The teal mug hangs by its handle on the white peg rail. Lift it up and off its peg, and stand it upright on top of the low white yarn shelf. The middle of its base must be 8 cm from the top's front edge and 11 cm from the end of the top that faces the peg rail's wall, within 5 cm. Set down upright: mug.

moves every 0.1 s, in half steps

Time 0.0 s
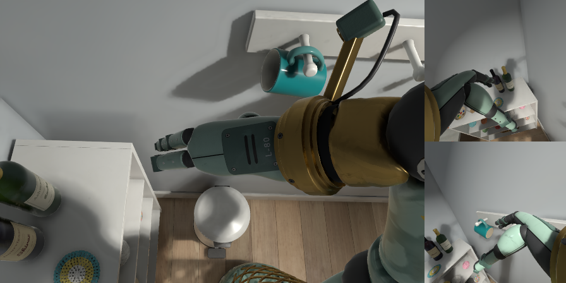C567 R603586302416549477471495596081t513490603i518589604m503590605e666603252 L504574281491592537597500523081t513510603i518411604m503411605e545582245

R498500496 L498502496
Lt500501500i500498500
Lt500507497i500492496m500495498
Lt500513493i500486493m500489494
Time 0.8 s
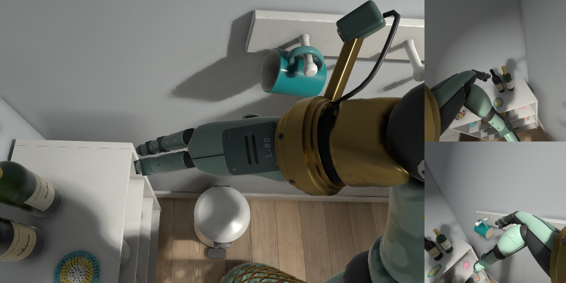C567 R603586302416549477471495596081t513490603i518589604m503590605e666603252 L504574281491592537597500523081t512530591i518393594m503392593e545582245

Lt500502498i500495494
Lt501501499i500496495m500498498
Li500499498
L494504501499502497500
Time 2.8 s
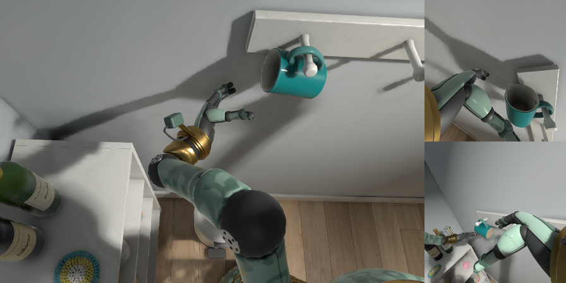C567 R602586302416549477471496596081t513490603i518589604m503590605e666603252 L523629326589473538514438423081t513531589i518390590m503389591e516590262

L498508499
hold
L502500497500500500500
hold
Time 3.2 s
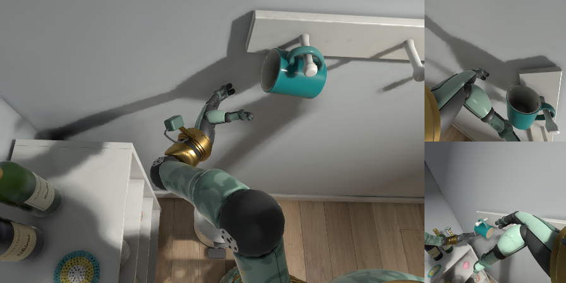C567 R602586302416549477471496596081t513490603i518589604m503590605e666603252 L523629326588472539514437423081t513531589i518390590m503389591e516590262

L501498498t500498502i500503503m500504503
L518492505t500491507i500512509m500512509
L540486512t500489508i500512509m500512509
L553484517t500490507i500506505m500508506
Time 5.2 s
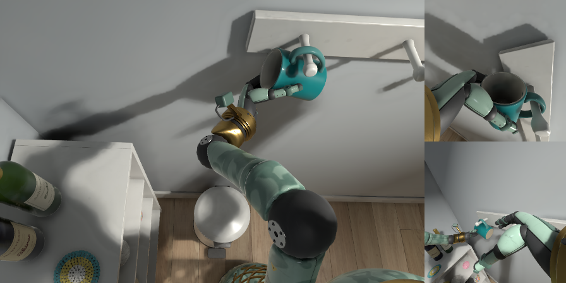C567 R602586302416549477471496596081t513490603i518589604m503590605e666603252 L541624334588473539515438423081t513512602i517413605m503420605e529587261

Lt501469504i500525503m500509500
Lt502456500i500529500m500514499
hold
L502496497t502456498i499529496m500517497
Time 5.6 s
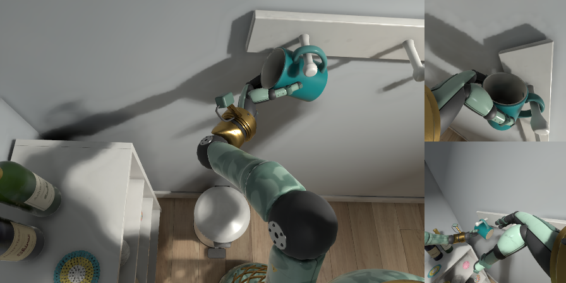C567 R603586302416549477471495596081t513490603i518589604m503590605e666603252 L541623333588473539515438423070t512504604i518420606m503422605e529587261

L501490498i499530496
L499488497
L500488496
L500492496
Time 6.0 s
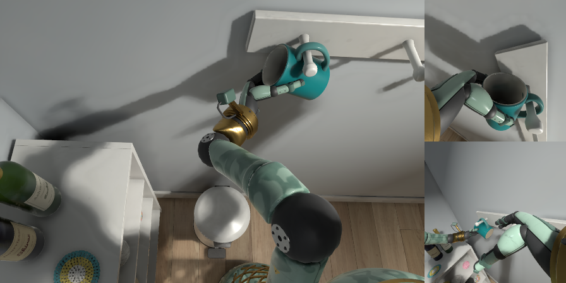C567 R603586302416549477471496596081t513490603i518589604m503590605e666603252 L542621334588473539515438423070t512504605i518421605m502422605e530586260

L499494494t503458498
hold
hold
hold
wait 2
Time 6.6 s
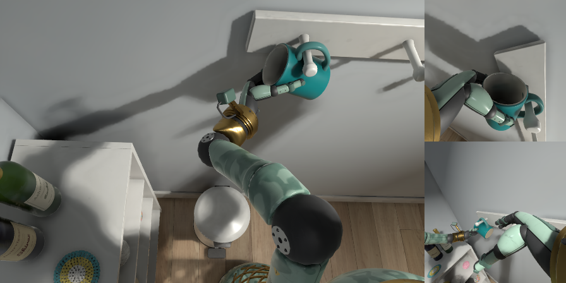C567 R603586302416549477471496596081t513490603i518589604m503590605e666603252 L542621334588473539515438423070t512504605i518421605m502423605e530586259

L499498494
hold
hold
hold
hold
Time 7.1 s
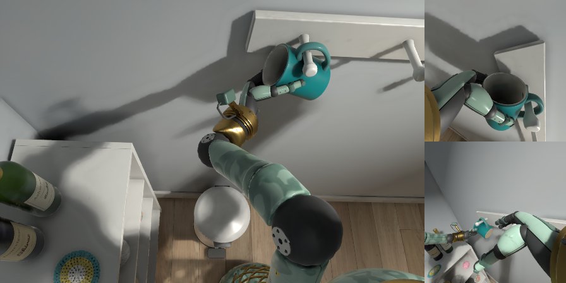C567 R603586302416549477471495596081t513490603i518589604m503590605e666603252 L542621333588473539515438423070t512504605i518421605m502423605e530586259

L492500483m502518498
L486498470t504459498
L489496462
L494494458
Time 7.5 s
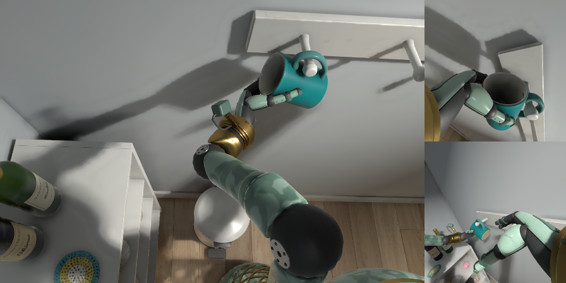C567 R603586302416549477471496596081t513490603i518589604m503590605e666603252 L539621327588473540515438423070t513504605i518421605m503423605e529584256

L498494456
L496496455e508492484
L473506454497496505500e515498495
L447514456492490509500e515502507
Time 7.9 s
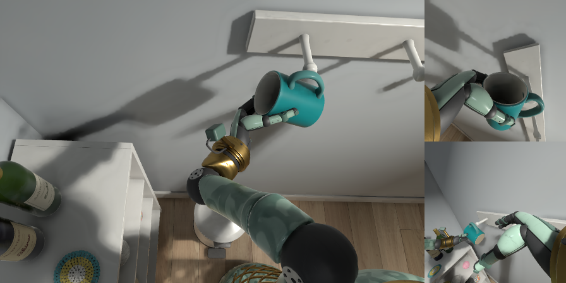C567 R603586302416549477471495596081t513490603i518589604m503590605e666603252 L535621318587476542519437425070t513504605i518421605m503423605e530582252

L433518464489482514500e521506516
L425520473486478517500e525512523
L426522478484476521500e517510518
L428522480483474522500e508506510
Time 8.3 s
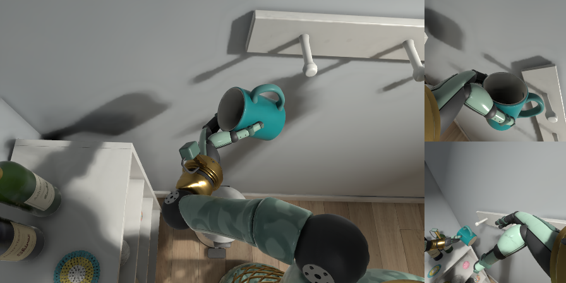C567 R602586302416549477471496596081t513490603i518589604m503590605e666603252 L519626313581493558540434437070t513504605i518421605m503423605e534583254

L428522480483472522500e503504509
L429524481485472524500t503460499i498530497m501517499e501506513
L431524482485474524500e499508516
L431524482484474521500
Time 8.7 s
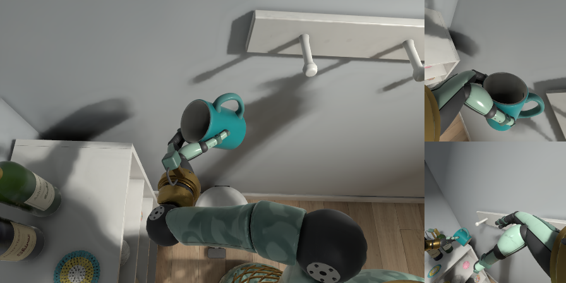C567 R602586302416549477471495596081t513490603i518589604m503590605e666603252 L504632309567514573562436455070t513504605i517421605m503423605e535584255

L432526484484472521500
L433528486483472522500
L433528486483474522500
L433528486483474522500e500520533
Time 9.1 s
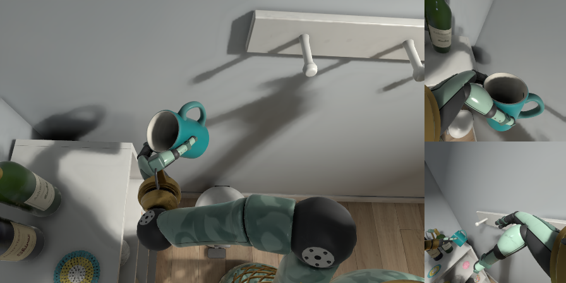C567 R602586302416549477471496596081t513490603i518589604m503590605e666603252 L488639307548533581579443477070t513504605i516421605m503423606e534586259

L435528487483472522500e502524537
L437530488485472524500e501526536
L438532486485472524500e497528538
L438534486483472522500t502461499m501518498e497534541
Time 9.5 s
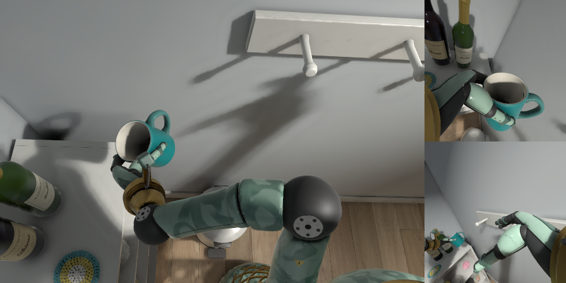C567 R602586302416549477471496596081t513490603i518589604m503590605e666603252 L473647305524550584590456500070t513504605i516421605m503423606e533591266

L438536489483472522500
L440536490485474524500
L442538491485474524500
L443542492483472522500
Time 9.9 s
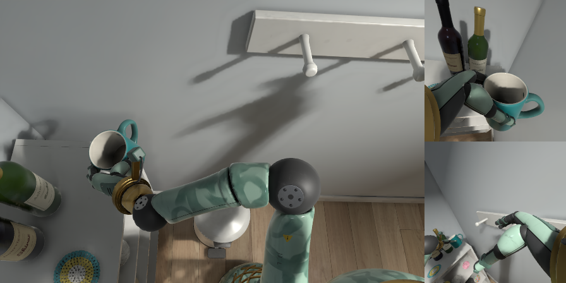C567 R602586302416549477471496596081t513490603i518589604m503590605e666603252 L459656303498562579594474523070t513504605i516421605m503423606e532600275

L446544491483472522500
L448548493486474522500
L445556493486476522500t501461499i500530497m501517498
L446564491488478519500
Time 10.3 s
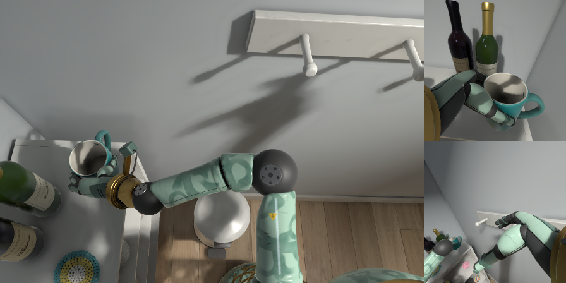C567 R602586302416549477471496596081t513490603i518589604m503590605e666603252 L446668302474568568590492543070t513504605i517421605m503423606e530615284

L455564492492486512500
L467560493
L481552493
L493542493
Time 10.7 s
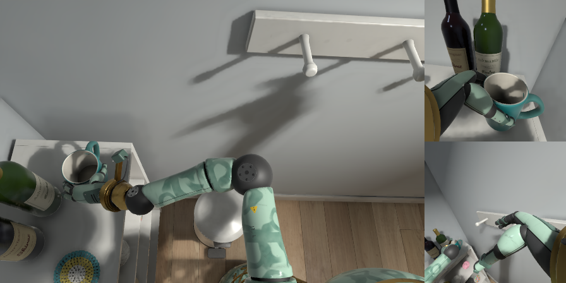C567 R602586302416549477471496596081t513490603i518589604m503590605e666603252 L439680301469569566589496546070t512504605i517421605m503423606e525630287

L499522494
hold
hold
hold
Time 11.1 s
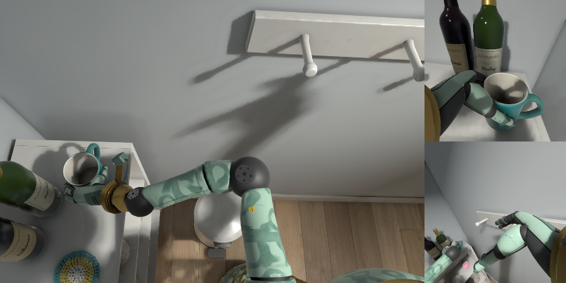C567 R602586302416549477471496596081t513490603i518589604m503590605e666603252 L439682301468569566589496546070t512504605i517421605m503423606e524633287

hold
L502498497
L504498498
L507496497t501462500i500530497
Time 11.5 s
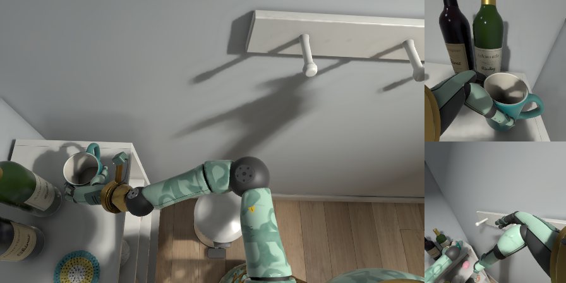C567 R602586302416549477471496596081t513490603i518589604m503590605e666603252 L439682301468569565588496546070t512504605i517421605m503423606e524633287

hold
hold
hold
hold
L502500497502500501500
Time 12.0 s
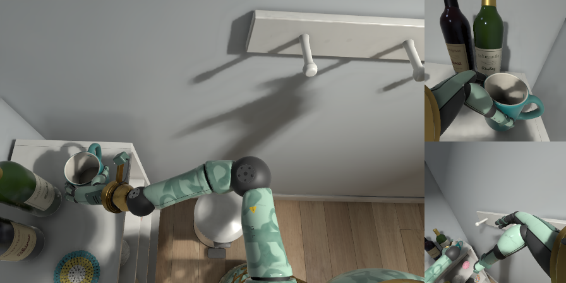C567 R602586302416549477471496596081t513490603i518589604m503590605e666603252 L439682301468569566588496546070t511505605i517421605m503423606e524633287

L503504495503500502500
L503506495504500500500t503462500m500517498
L504506493504500500500
L503506495
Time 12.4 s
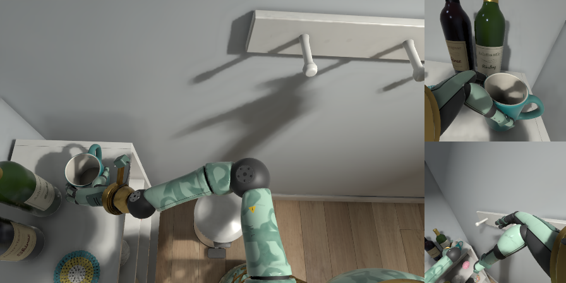C567 R602586302416549477471496596081t513490603i518589604m503590605e666603252 L439684301468567567589496546070t511505605i517421605m503423606e525635287

L503506495502500501500
L503504495
L502504497
L504506498
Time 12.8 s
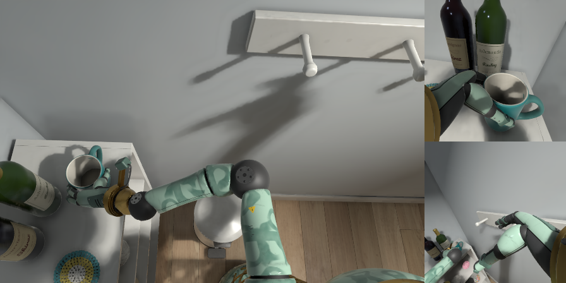C567 R602586302416549477471496596081t513490603i518589604m503590605e666603252 L439685301468566568589496546070t511505605i517421605m503423606e525637287

L504506498
L502504497
L502496497
hold
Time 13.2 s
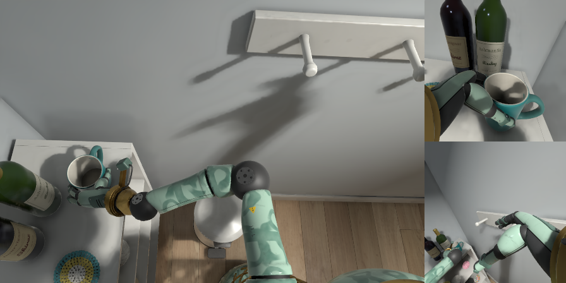C567 R603586302416549477471496596081t513490603i518589604m503590605e666603252 L440686301468566568589496546070t512505605i517421605m503423606e525638287

hold
hold
hold
hold
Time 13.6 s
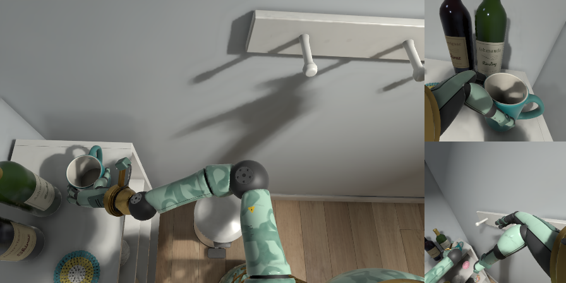C567 R602586302416549477471496596081t513490603i518589604m503590605e666603252 L439686301468566568589496546070t512505605i517421605m503423606e525638287

L502498497t502473502i500521499m501512499
Lt500492502i500506501m500503500
Lt500501499i500499500m500499500
Lt500501499i500498500m500498500
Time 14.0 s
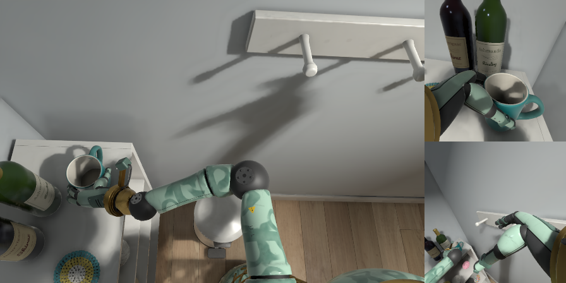C567 R602586302416549477471496596081t513490603i518589604m503590605e666603252 L439686301468566568589496546074t511507604i517420605m503421606e525638287

L502500497t500502498i500497500m500497500
Lt500505498i500495500m500495500
Lt498511495i500488496m500485497
Lt501509496
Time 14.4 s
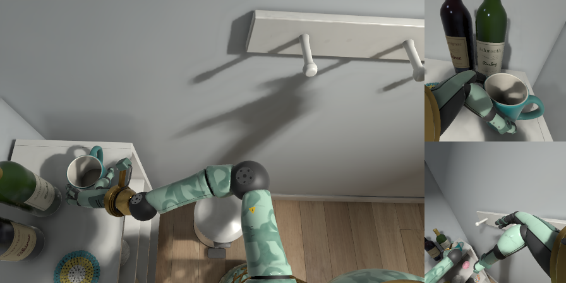C567 R602586302416549477471496596081t513490603i518589604m503590605e666603252 L439686301468566568589496546081t511515601i517411604m503411605e525638287

Lt502504498i501493497
Lt502499501m501497499
L503496495
L507486485t500499501
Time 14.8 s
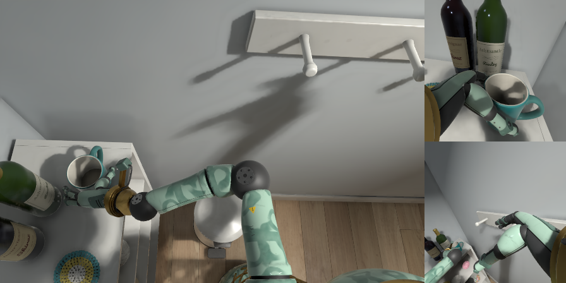C567 R602586302416549477471496596081t513490603i518589604m503590605e666603252 L440685300468566568589496546081t513515601i518406602m504406603e525638287

L512472474
L518458461
L523446453
L525442450
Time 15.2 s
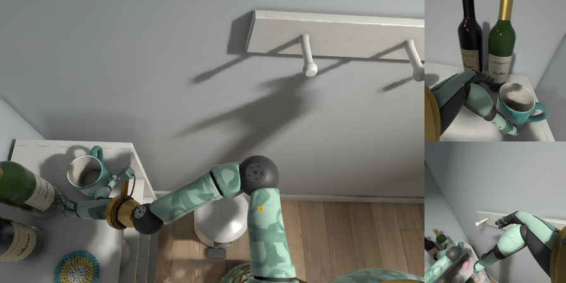C567 R602586302416549477471496596081t513490603i518589604m503590605e666603252 L444675292468566568589496546081t513516601i518406602m504406603e528632287

L524444449
L520454458
L512468470
L505484484
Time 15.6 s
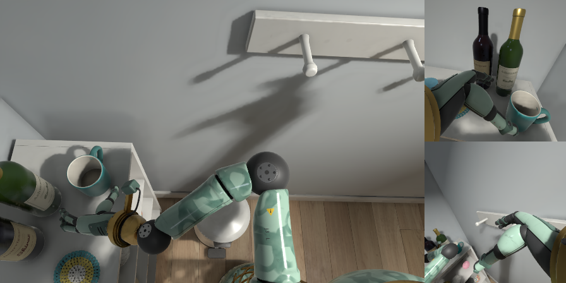C567 R603586302416549477471495596081t513490603i518589604m503590605e666603252 L448666284468566568589496546081t513516601i518406602m504406603e529624286

hold
hold
hold
hold
hold
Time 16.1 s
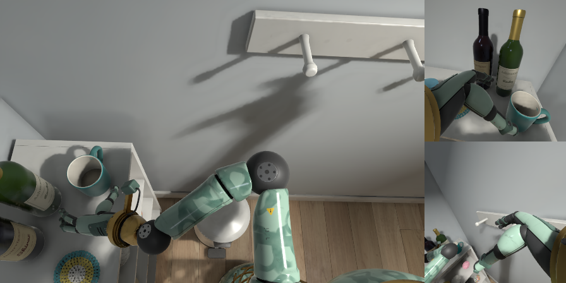C567 R602586302416549477471496596081t513490603i518589604m503590605e666603252 L447666284468566568589496546081t513516601i518406602m504406603e529623286

L500500496
L499500494
hold
L499500497
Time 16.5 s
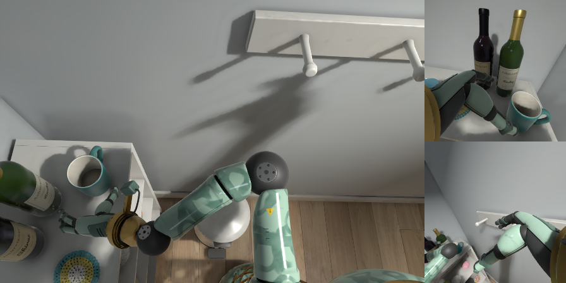C567 R602586302416549477471495596081t513490603i518589604m503590605e666603252 L447666284468566568589496546081t513516601i518406602m504406603e529623286

hold
hold
hold
hold
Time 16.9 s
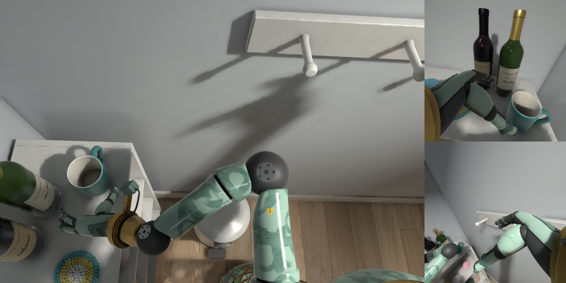C567 R602586302416549477471496596081t513490603i518589604m503590605e666603252 L447666284468566568589496546081t513516601i518406602m504406603e529623286

hold
hold
hold
hold
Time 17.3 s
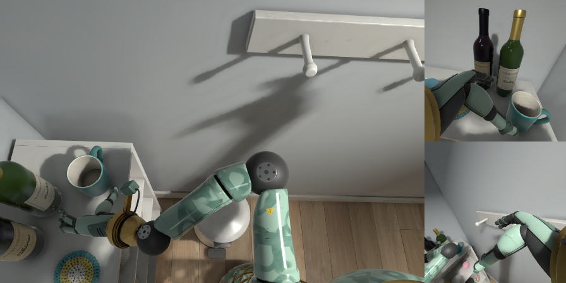C567 R602586302416549477471496596081t513490603i518589604m503590605e666603252 L447666284468566568589496546081t513516601i518406602m504406603e529623286

done
